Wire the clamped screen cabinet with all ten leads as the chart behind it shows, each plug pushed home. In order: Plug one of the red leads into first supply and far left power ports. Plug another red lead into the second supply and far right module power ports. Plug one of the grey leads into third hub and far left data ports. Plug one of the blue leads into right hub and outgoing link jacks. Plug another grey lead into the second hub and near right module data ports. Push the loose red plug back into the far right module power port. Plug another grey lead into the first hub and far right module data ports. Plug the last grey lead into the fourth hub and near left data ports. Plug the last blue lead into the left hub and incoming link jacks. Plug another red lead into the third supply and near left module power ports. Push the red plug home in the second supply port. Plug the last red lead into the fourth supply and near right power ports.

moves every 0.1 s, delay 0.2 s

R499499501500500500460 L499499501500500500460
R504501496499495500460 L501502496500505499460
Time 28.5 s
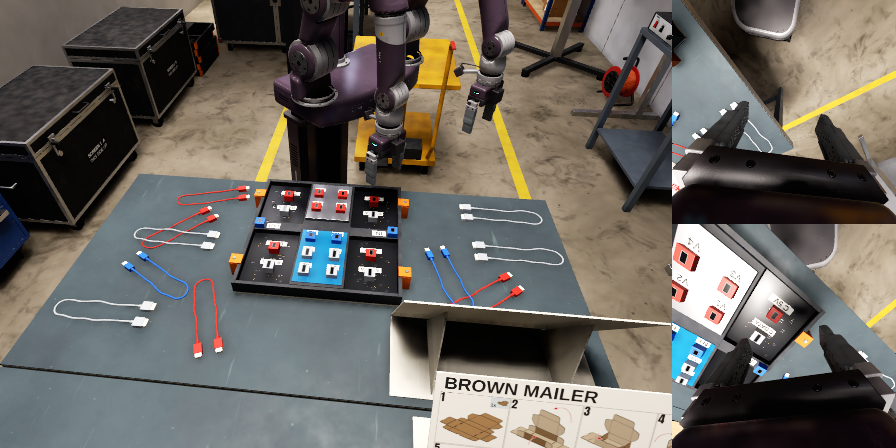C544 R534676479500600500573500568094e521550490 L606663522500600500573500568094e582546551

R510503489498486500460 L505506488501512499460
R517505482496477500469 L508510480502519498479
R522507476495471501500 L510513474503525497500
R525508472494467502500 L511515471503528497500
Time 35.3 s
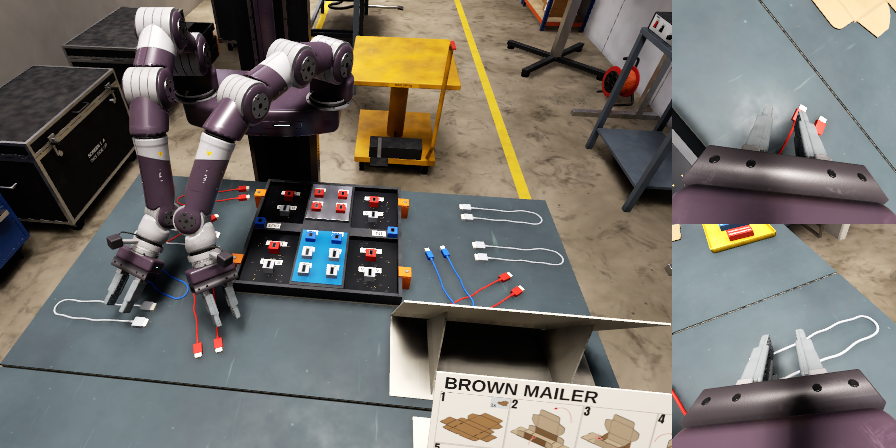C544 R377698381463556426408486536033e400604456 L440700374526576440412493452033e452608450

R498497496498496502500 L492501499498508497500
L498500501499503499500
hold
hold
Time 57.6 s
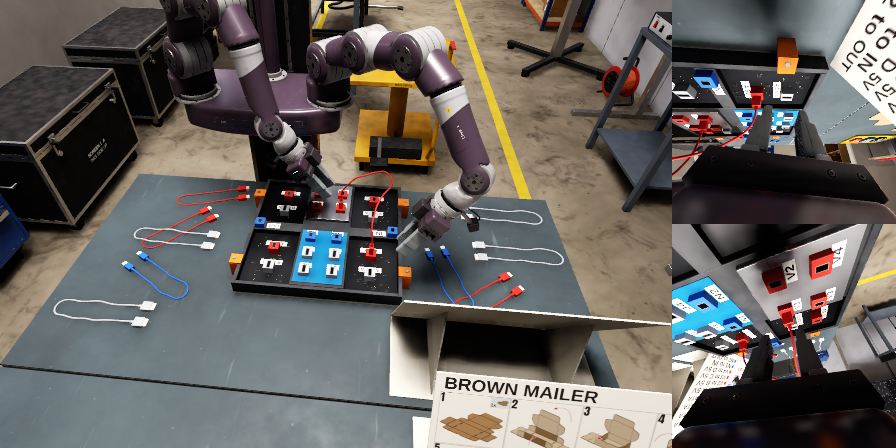C544 R496675462561579495522489597034e439567487 L538675408446584494481482403034e539579455

R498488504511507496500 L470470461487505491500
R496493504512508497500 L463475465488502494500
R494496504514509498500 L457482469489500496500
R491499504516511500500 L453494473491495498500
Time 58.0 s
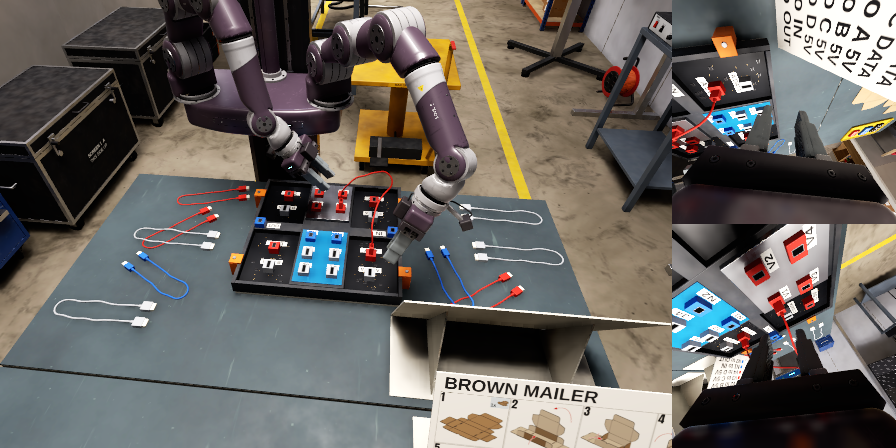C544 R496670463565576500532472591034e437563485 L526663391457589483471468410034e527570452

R489500503516512502500 L454505477493489500500
R487502501515512503500 L463512481494485501500
R486504500513510503500 L475513486496485500500
R491503500508506502500 L488509494498490500500
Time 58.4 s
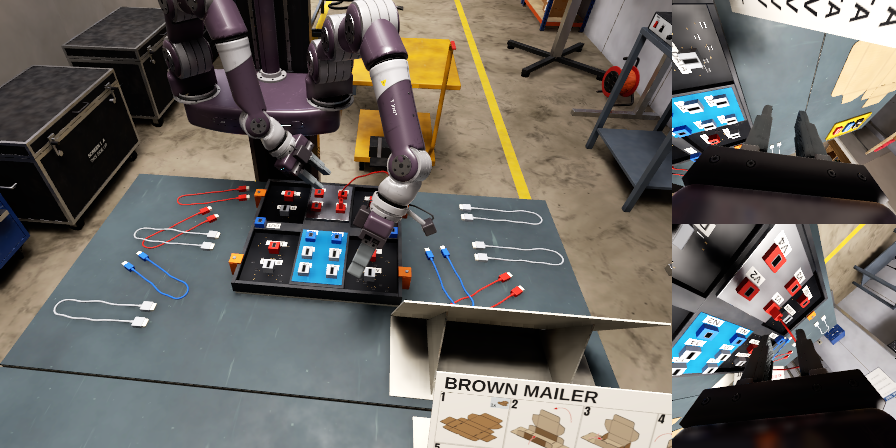C544 R491670464564576506548454575034e436562482 L508664380462587468482459411034e515568450

hold
hold
R499499501
B500499499
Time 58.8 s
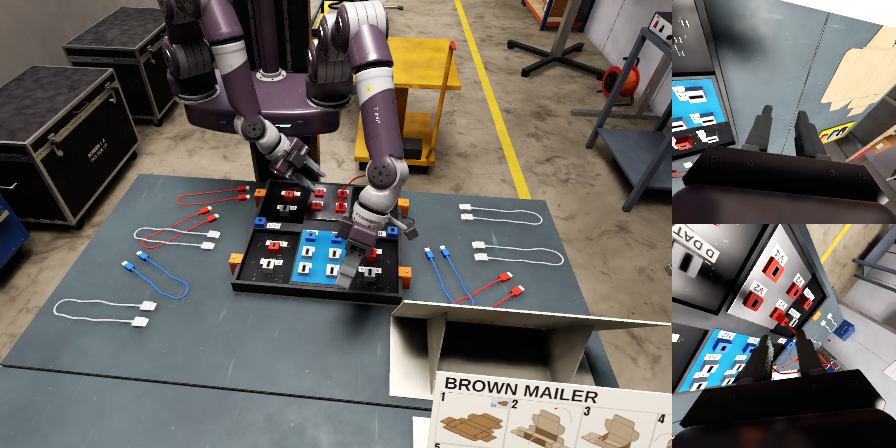C544 R489671464563577508553450569034e436562481 L505667378465586463490457410034e513568449

B497496493
B492488480
B487480465
B482472453
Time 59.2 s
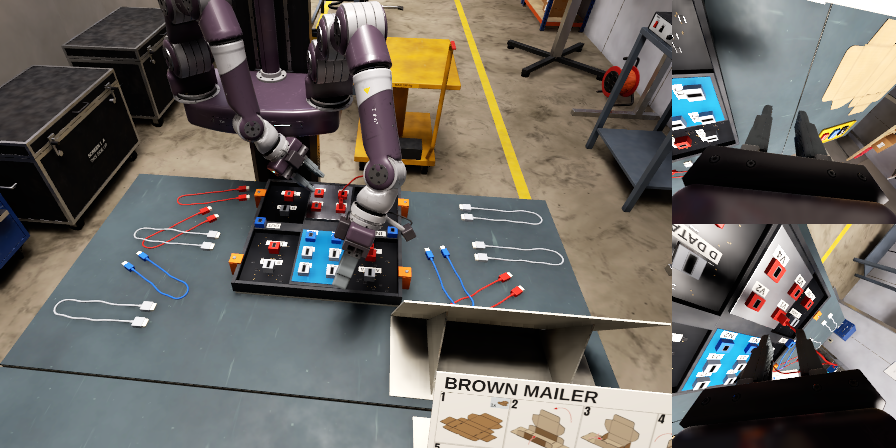C544 R486671464563577506554450567034e432562483 L500667378464586464487457410034e509568449

B476466442
B473462433
B470459427
B470457425
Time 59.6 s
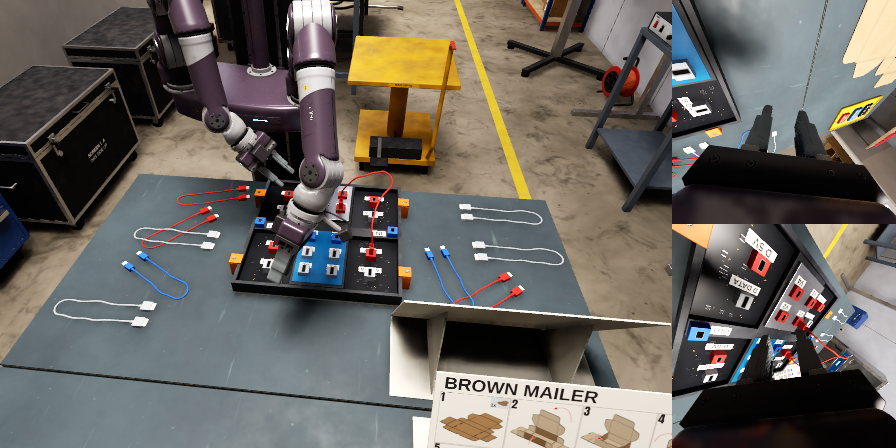C544 R460671471564577496565450558034e411562498 L460667384459586470473457414034e481568452

B470458426
B472460430
B475465439
B479469447
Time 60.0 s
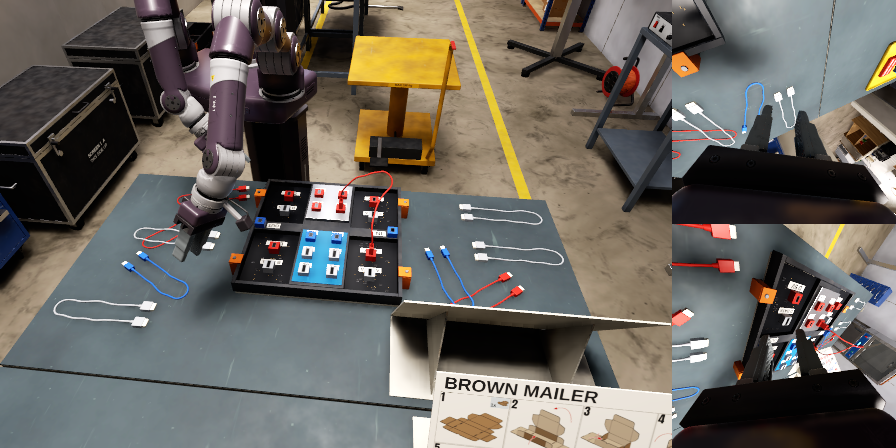C544 R430671485561577482575450542034e389562522 L411667401454586480455457422034e447568462

B484476459
B490485474
B496493488
hold
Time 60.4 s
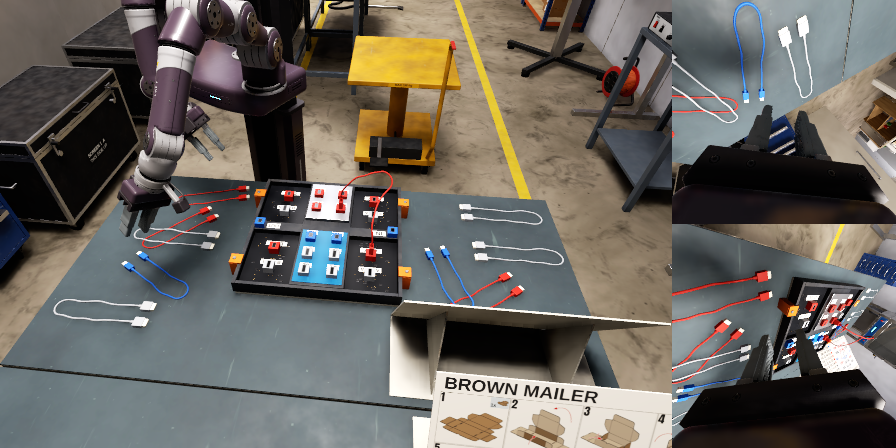C544 R415671497559577474580450533034e378562538 L385666415452586486445457428034e429568471

hold
hold
hold
hold
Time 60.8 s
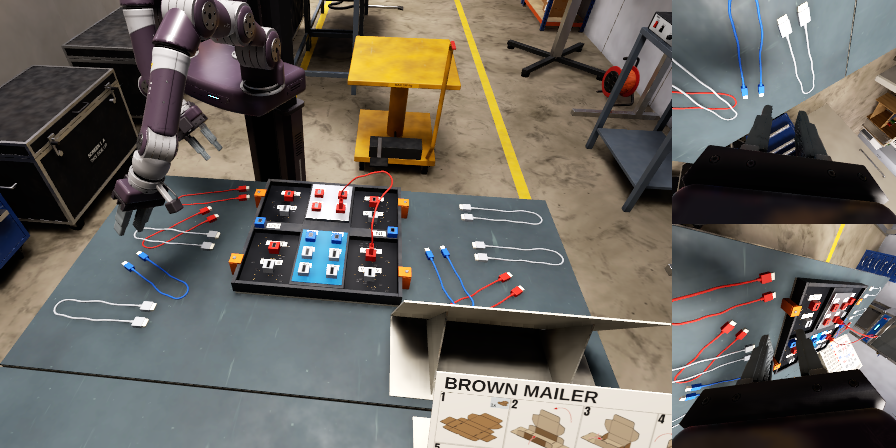C544 R415671496558577474580450532034e377562538 L385667415451586486445457428034e428568472

hold
hold
hold
hold
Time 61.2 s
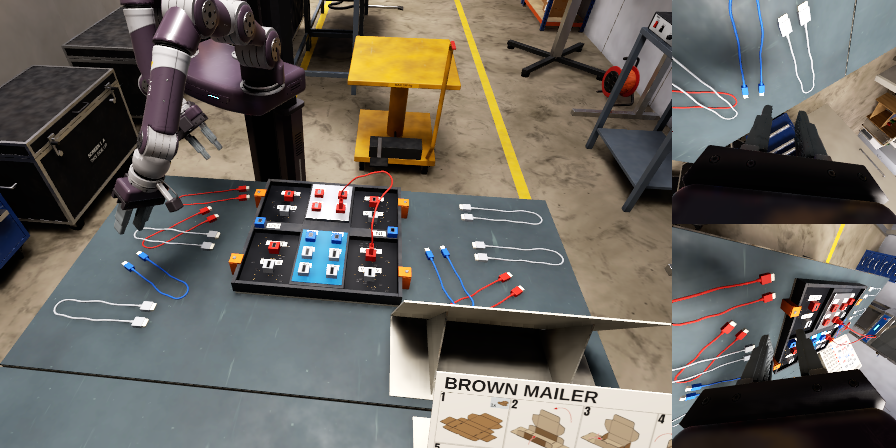C544 R415671496558577474580450532034e377562538 L384667415451586486445457428034e428568472

R500505499504504499500 L501508501500492499500
R501512495509509497500 L502518500499483498500
R502519493514514496500 L505526501499475496500
R503523493517517496500 L511531504499470493500
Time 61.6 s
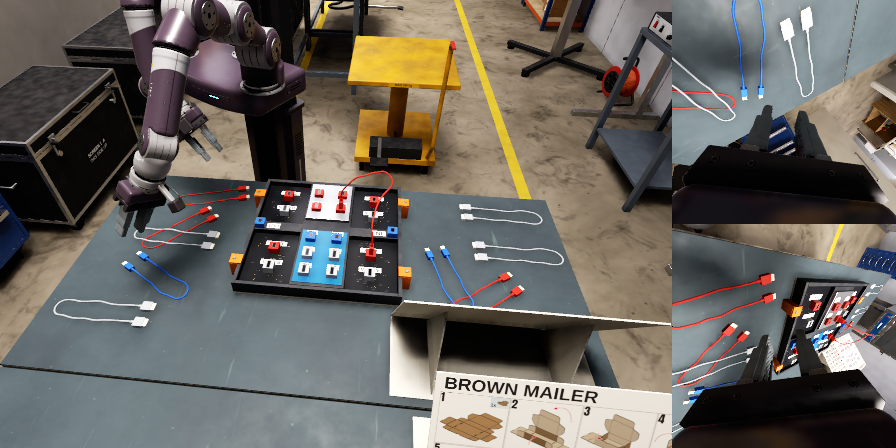C544 R415674495558578476581447524034e378564536 L385671415454587480453458422034e427569472

R504525495519520495500 L519531509497469489500
R505524497520521494500 L524528513496471486500
R506523501522522493500 L527523518496474483500
R507522504523522493500 L531520522495477481500
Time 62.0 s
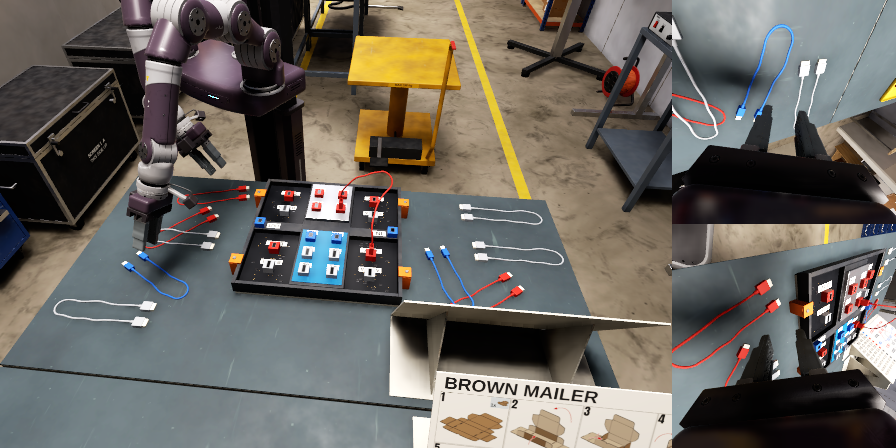C544 R417684492558580481578440485034e380573528 L392684417480591463484459410034e419572474

R507520506523522493500 L534515525496482479500
R508518508523522492500 L535510527497486478500
R508515510524521492500 L536505530499490477500
R506513511525519493500 L536501531501493476500
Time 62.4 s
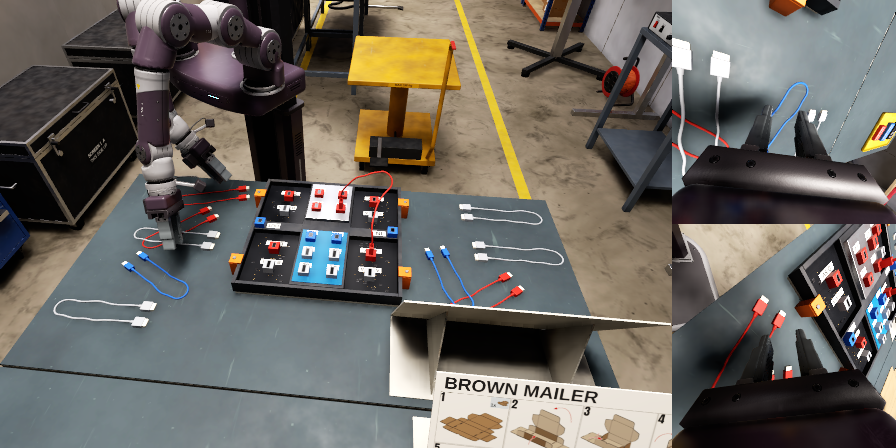C544 R420694494561578490559446441034e381582522 L406691426517589457496457410034e411575476

R505511511525519494500 L535498531503495477500
R505510512526518494500 L534495532505497477500
R505509513526517495500 L534492533507499477500
R504508513526516497500 L532491532508500478500
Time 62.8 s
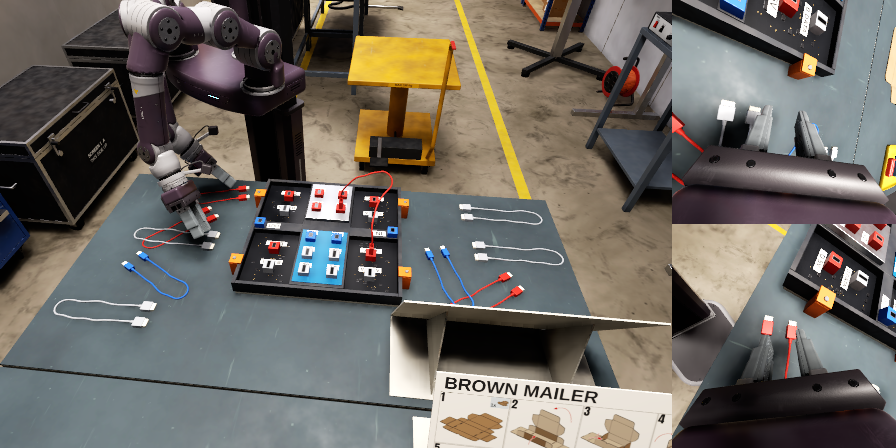C544 R423699499567575501534470411034e381589518 L420690439547579462489462408034e405577478

R502505510520512498500 L524492525507499483500
R501503507513508499500 L516493518505499488500
R500501504506504500500 L508495510503500494500
R500500502502501500500
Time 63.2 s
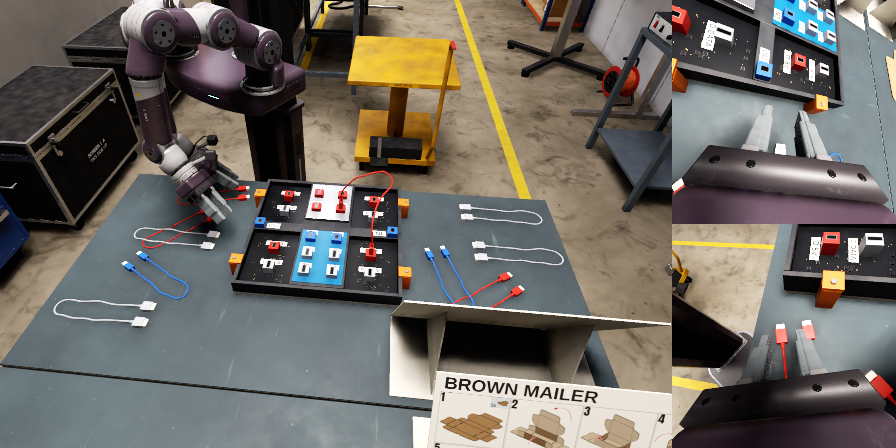C544 R424702502570571510516498401034e381594516 L431687449566569469481475405034e402579480

hold
L500499501
hold
hold
R501499502
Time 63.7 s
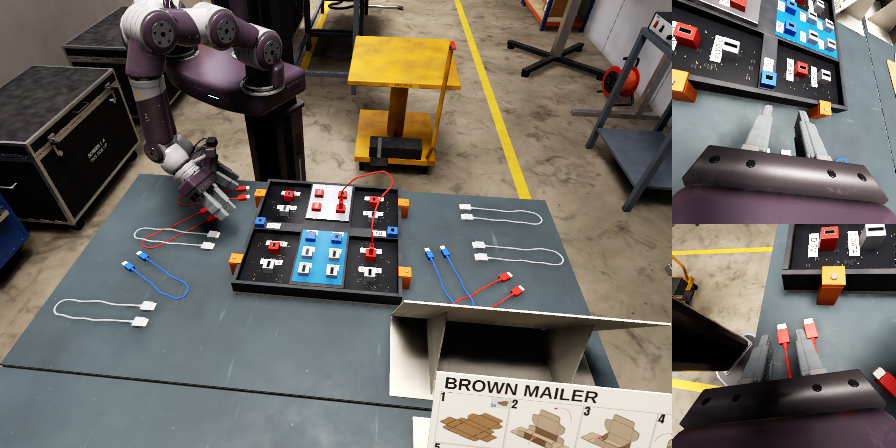C544 R424702503570571510515500401034e381594516 L432687449567568470481476405034e402579480

R503500502500499500500
R505502502500498500500
R505502503500498500500
R505501503500498499500
R505501503
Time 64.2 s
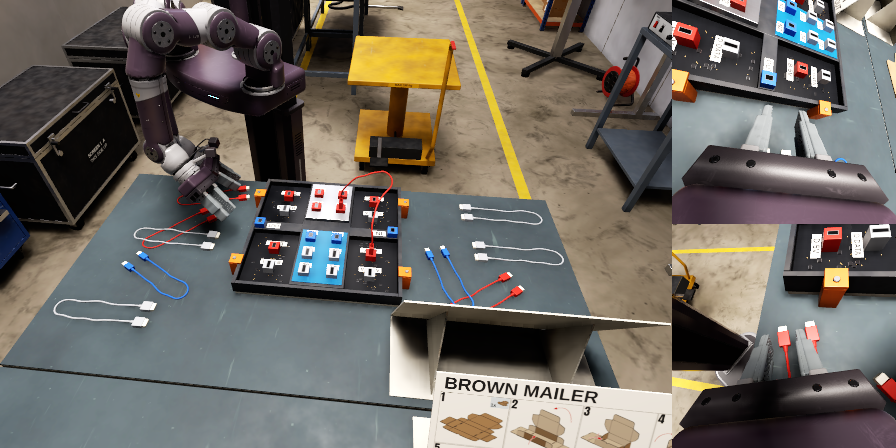C544 R426703503569571512517500401034e382595516 L432687449567568470481476405034e402579480

R504503502499499500500
R502504502
R501504501
R500504501
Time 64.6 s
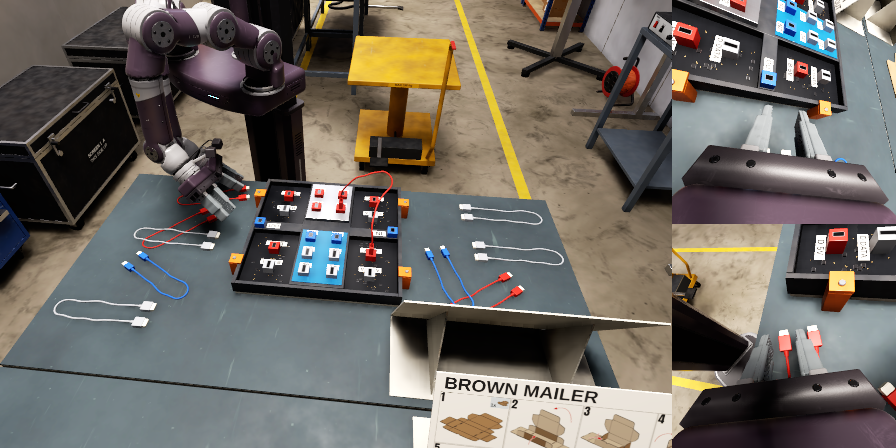C544 R427704504570571513519500402034e383597516 L432687449567568470481476405034e402579480

R500504501
R499504501
R500504501
R500504501
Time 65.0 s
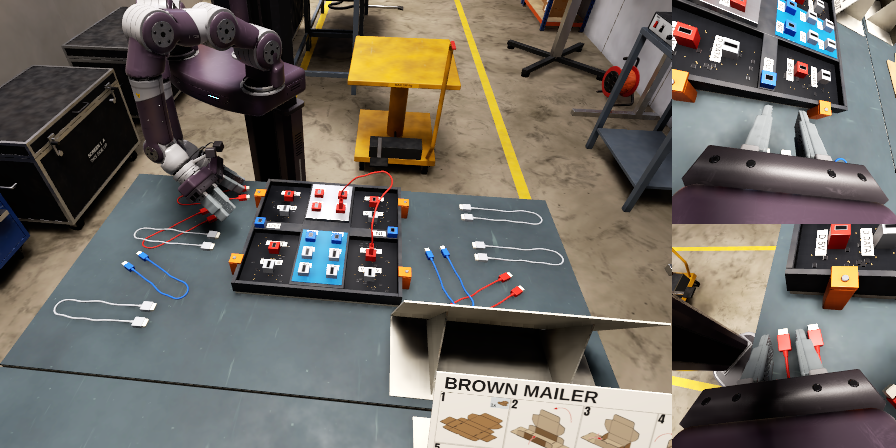C544 R427706504570571513519500402034e384599516 L432687449567568470481476405034e402579480

R500503502
R500499501
hold
hold
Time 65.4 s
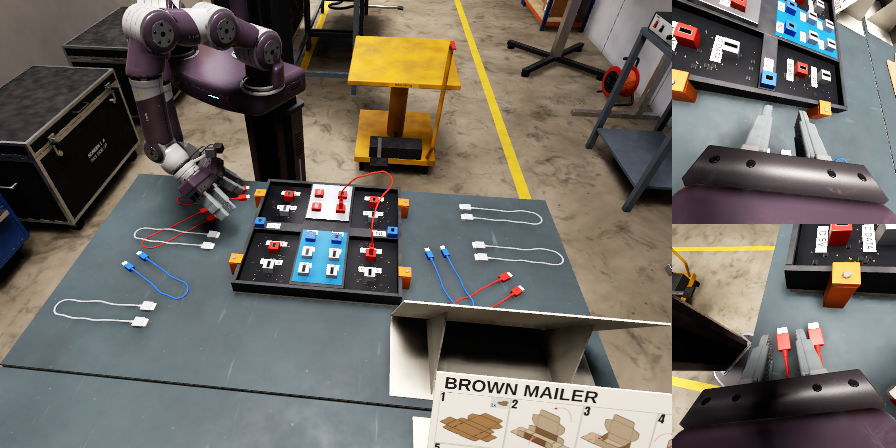C544 R427707503570570513519500402034e384600515 L432687450567568470481476405034e402579480

hold
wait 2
R499499502500500500466
hold
hold
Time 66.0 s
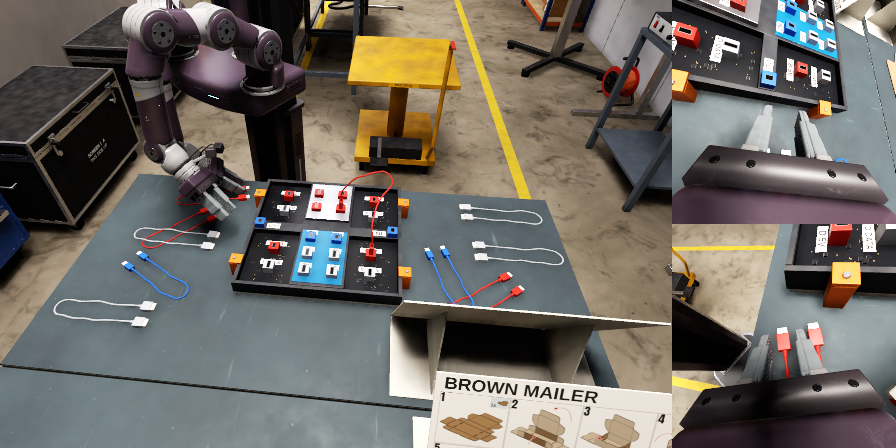C544 R427707503570571513519500402031e384600515 L432687449567568470481476405034e402579480

hold
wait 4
R500492501
R498487503 L500500503500500500510
R489490511 L498504513502499499500
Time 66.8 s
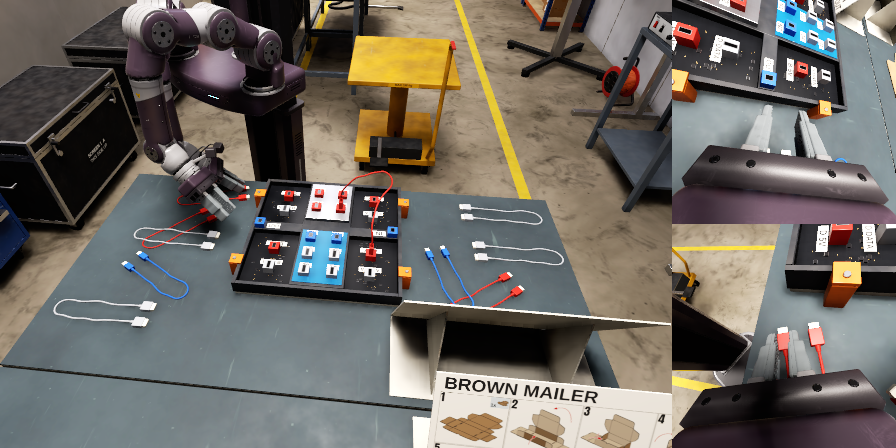C544 R427707504570571513519500402017e384598516 L432687449567568470481476405034e402579480

R477496520501500499500 L496509526504498499500
R466499530502501499500 L495514537506498498500
R459499538502502499500 L495517546508497497500
R458497543501503499500 L495518550509497496500
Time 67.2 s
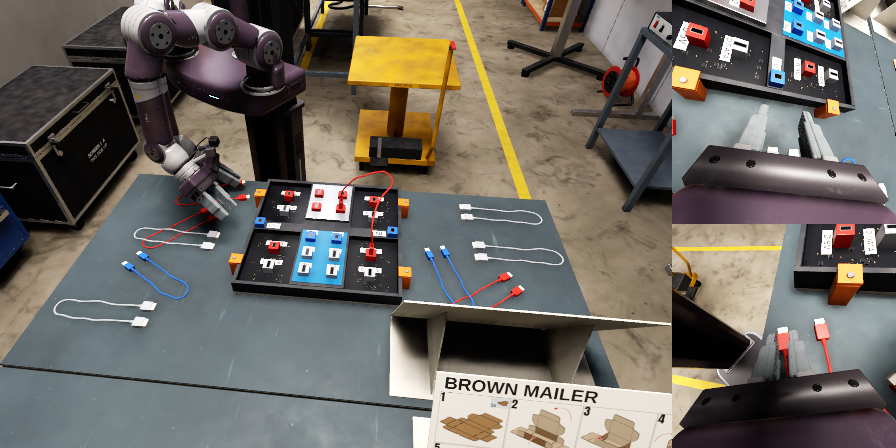C544 R421704509570570513518500402017e376595516 L431690456568568473482480404044e398582482

R460496544501503499500 L495517551508498496500
R464496546501504500500 L496516553508499496500
R468495546500504500500 L496516554507500496500
R477495538 L497512543505501497500
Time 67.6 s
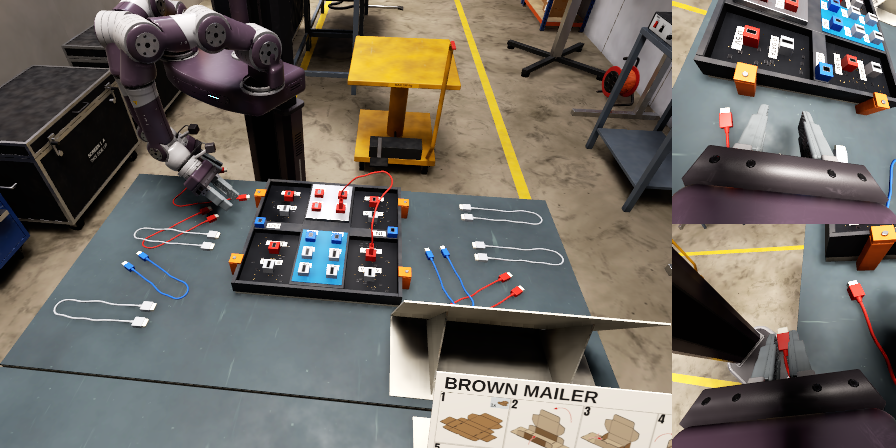C544 R403702527572568510513501401017e358593520 L429697477573566483484492402044e387590491

R487497526500501501500 L499507529504501498500
R495499514 L500504515
hold
L501500501
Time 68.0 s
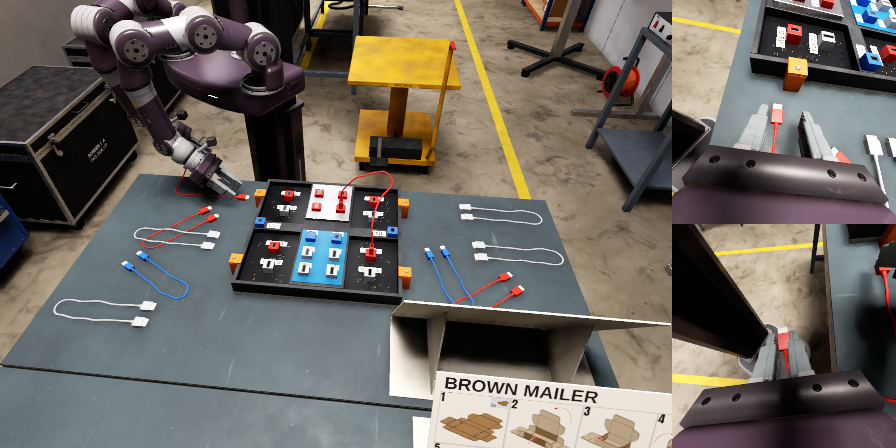C544 R395700541573568507509500400017e348592525 L427702493576564486482499402044e380595500

hold
hold
hold
L503501500500501500500
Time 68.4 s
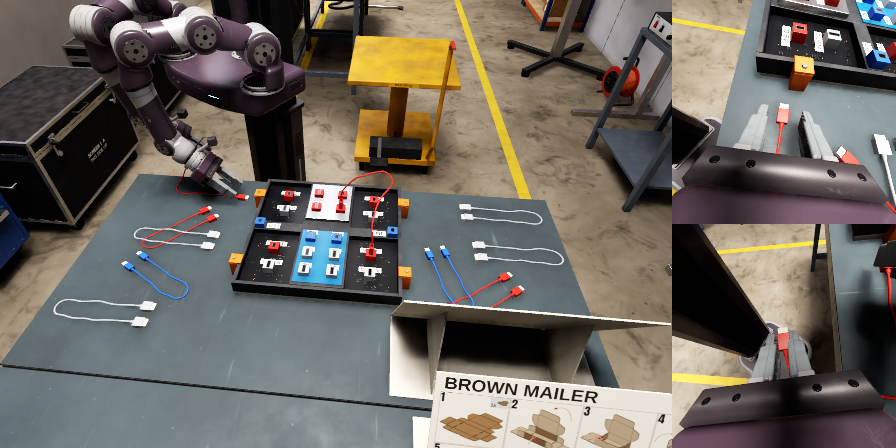C544 R395700541572569507509501400017e348592525 L427702493576564486482500402044e380595500

L505502500
L505502500500501501500
L505502500
L505502500500501500500
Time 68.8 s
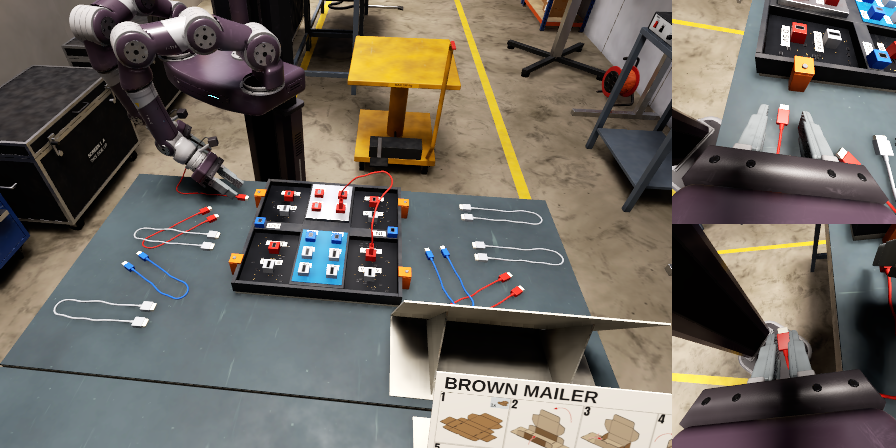C544 R395700541572569507509501400017e348592525 L428703493575564486481500402044e380596500

L505503500
L503504500
L502505500
L501505501
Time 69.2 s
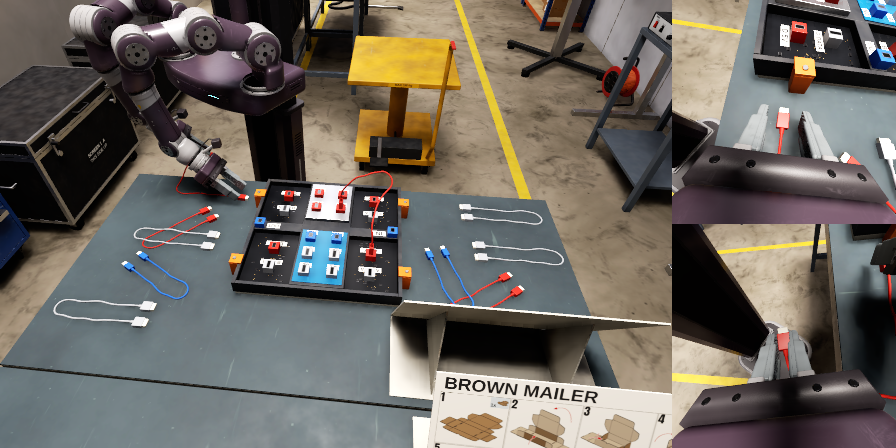C544 R395700541572569507509501400017e348592525 L430704493575564485480500402044e381597499

L500504501
L500504501
L500504500
L500503500
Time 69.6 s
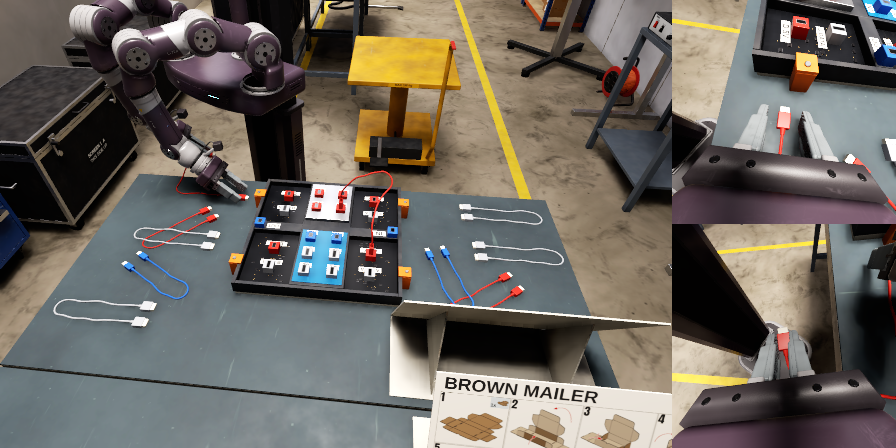C544 R395700541572569507509501400017e348592525 L430706493575564485480500402044e380600499

L501499501
hold
hold
L500500500
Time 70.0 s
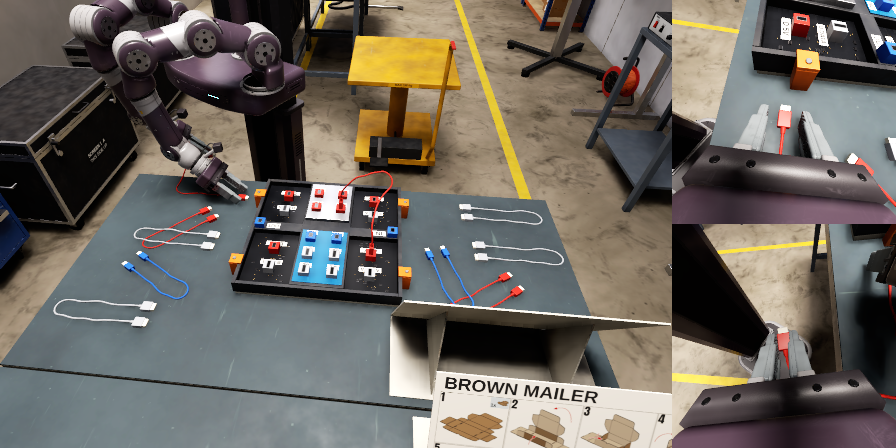C544 R395700541572569507509501400017e348593525 L431707493575564485480500402044e380600499

hold
hold
L500499501500500500460
L500499501499500500460
L500499500499500500461
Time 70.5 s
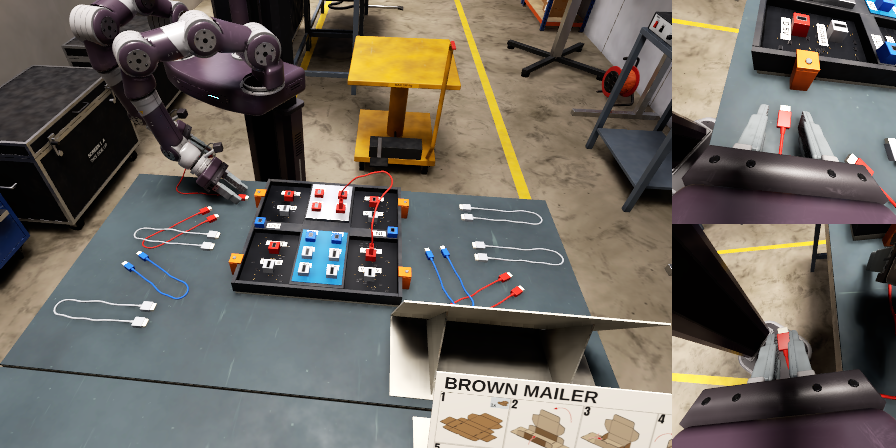C544 R395700541572569507509501400017e348593525 L430707493575564485480500402039e380600499

hold
L501500501
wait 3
L501492501
R500498499 L500484500500500502500
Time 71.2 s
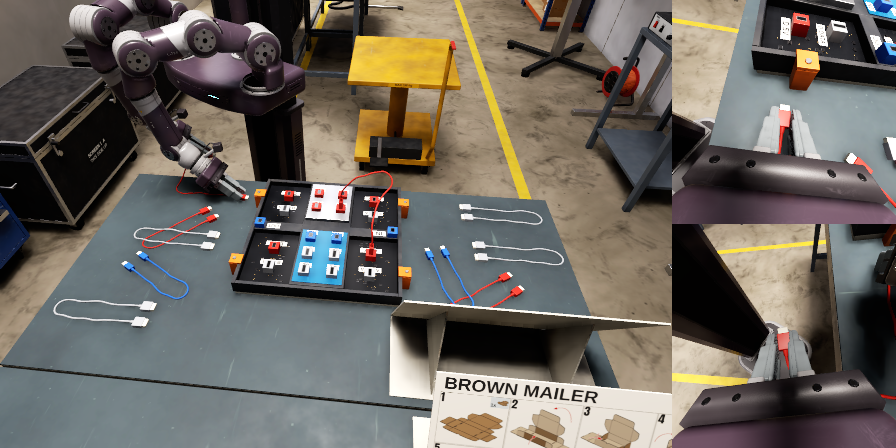C544 R395700541572569507509501400017e348593525 L430707493575564485480500402017e380600499

R499488492498496501500 L493479495500498508500
R498477484495491501500 L485476489499495514500
R497467477493486502500 L478468483497492521500
R496460473491483504500 L474460479496491527500
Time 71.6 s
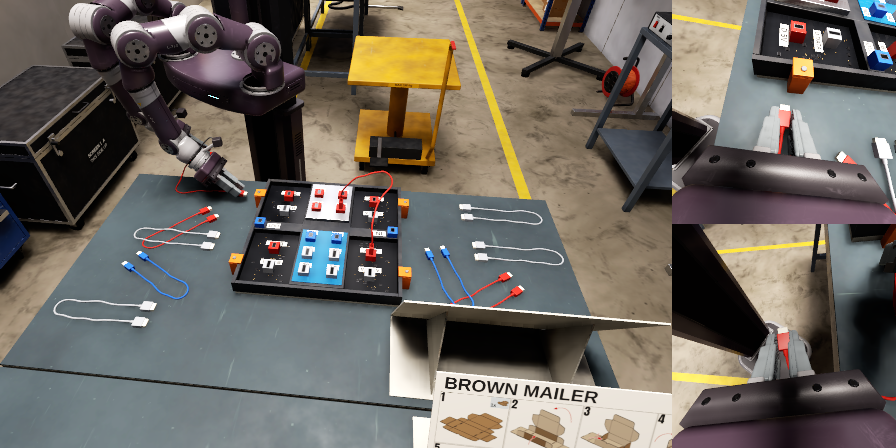C544 R394697538571570509513499401017e350586525 L428700491570570486482498402017e385587497

R495458472490482507500 L474456477495491529500
R493458473489482509500 L475455477494492529500
R490460473489481512500 L478455480494492530500
R487464473488480516500 L482458484495493530500
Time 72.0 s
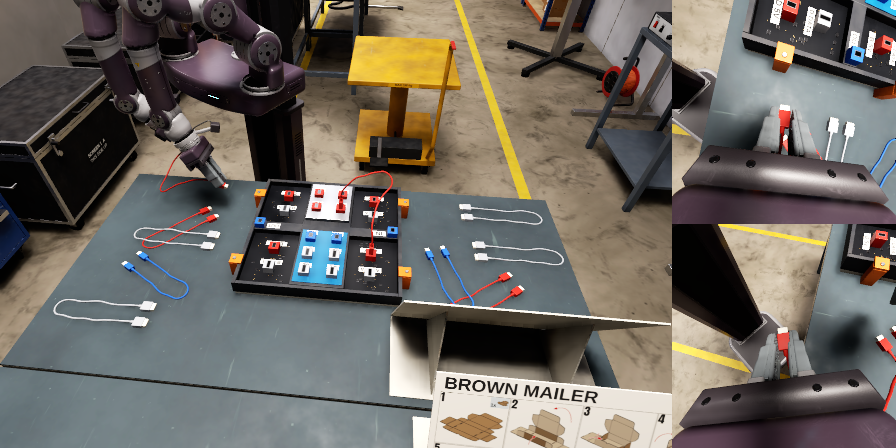C544 R391681526563577515537487408017e358565530 L416683482539591488498487401017e405558497

R484472471487480519500 L487465487496494528500
R482479467485481521500 L491472488497495525500
R483486463484481521500 L493477488498496523500
R484488460483482520500 L494478487497497521500
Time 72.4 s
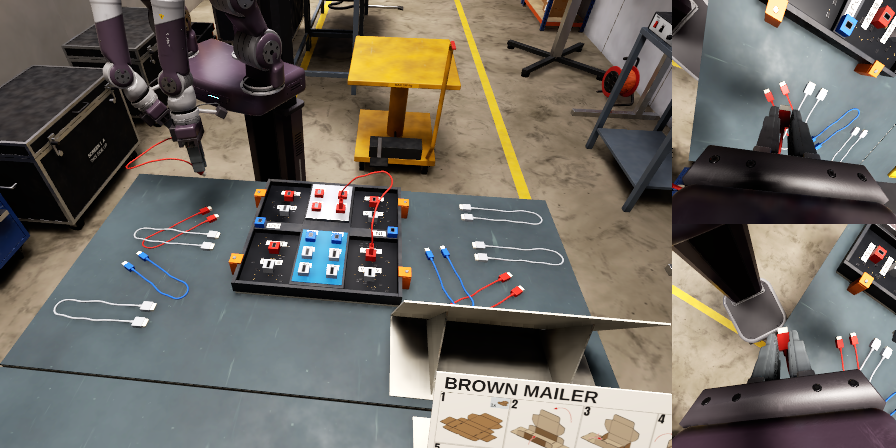C544 R385667514538591514565484426017e367552539 L409667475499599483514483402017e425543504

R489489463484485517500 L495480488497498517500
R494490471486488513500 L496482490497499513500
R497494483491493507500 L497489495498500507500e510497505
L499496499e504500504
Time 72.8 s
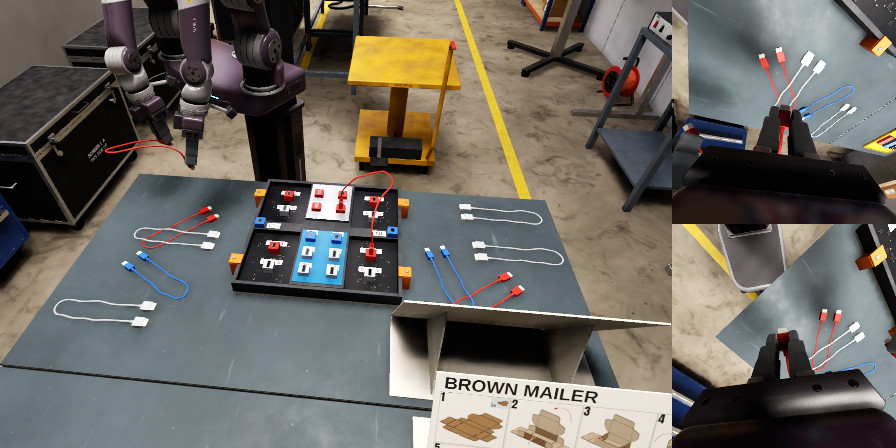C544 R380663498512599498584489447017e373549541 L406658469472594479523485404017e434539506

hold
hold
hold
hold
